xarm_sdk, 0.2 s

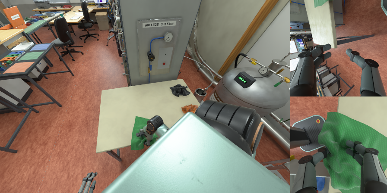R 288 -183 805, 14 26 -96, 95 -31 5, 36, tips 0 -27 145, 12 26 147, -12 26 147. L 284 159 859, 59 -53 -61, -45 41 -79, 37, tips 0 28 146, 12 -27 146, -12 -26 146. Base. Head -40 50. Camera 109 -49 1541, 49 -41 -77, -64 -77 0
right.set_servo_cartesian([288.4, -183.2, 804.8, 176.8, -16.6, 72.9])
right.set_gripper_position(246)
right.move_thumb(0.0, -27.3, 145.3)
right.move_index(11.5, 26.3, 146.8)
right.move_middle(-11.5, 26.1, 146.7)
left.set_servo_cartesian([284.4, 159.2, 859.5, -127.9, 0.1, -132.1])
left.set_gripper_position(252)
left.move_thumb(0.0, 27.6, 145.6)
left.move_index(11.5, -27.1, 146.4)
left.move_middle(-11.5, -26.5, 146.4)
base.move(0.0, 0.0, 0.0)
head.move(-39.9, 50.0)

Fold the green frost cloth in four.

right.set_servo_cartesian([289.2, -183.6, 806.4, 176.8, -16.6, 72.9])
right.set_gripper_position(248)
right.move_thumb(0.0, -27.9, 145.4)
right.move_index(11.5, 26.0, 146.9)
right.move_middle(-11.5, 26.8, 146.9)
left.set_servo_cartesian([284.3, 159.3, 859.5, -127.9, 0.1, -132.1])
left.set_gripper_position(253)
left.move_thumb(0.0, 27.9, 145.7)
left.move_index(11.5, -27.1, 147.1)
left.move_middle(-11.5, -26.5, 147.0)
